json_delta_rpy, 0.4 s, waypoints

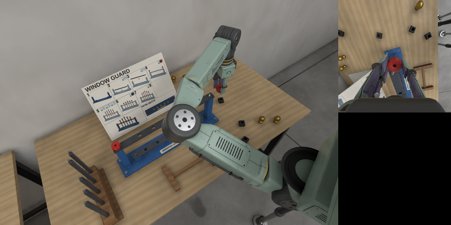R 603 -269 221, 0 -1 -100, -82 58 0, 33. Base. Camera 350 318 874, 43 -42 -80, -78 -62 -9

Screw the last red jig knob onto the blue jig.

{"arm": {"position": {"x": 29.3, "y": 33.3, "z": 3.6}, "rotation": {"roll": 0.1, "pitch": 0.0, "yaw": 15.2}, "grip": 0.00}, "base": {"forward": -0.3, "left": -0.1, "turn_left": 0.0}}
